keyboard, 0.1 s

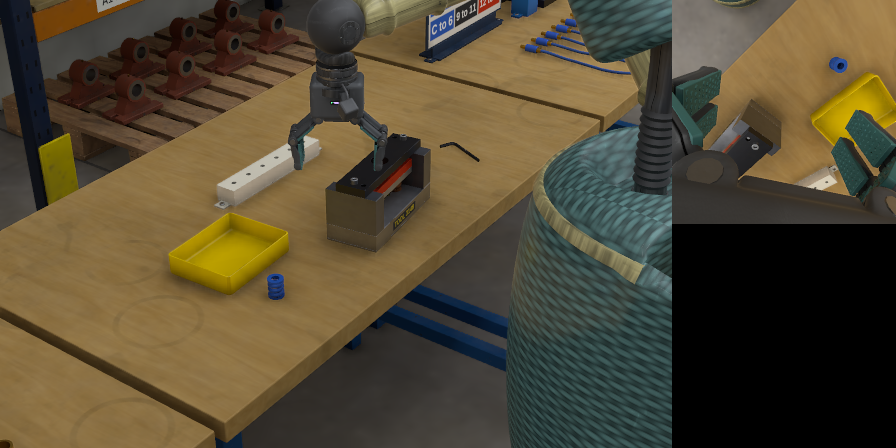R -17 827 1575, 0 100 -1, -100 0 6, 112. Base. Camera 1051, -1 51 86, 100 3 0

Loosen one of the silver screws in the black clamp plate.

> d8 w22 e3
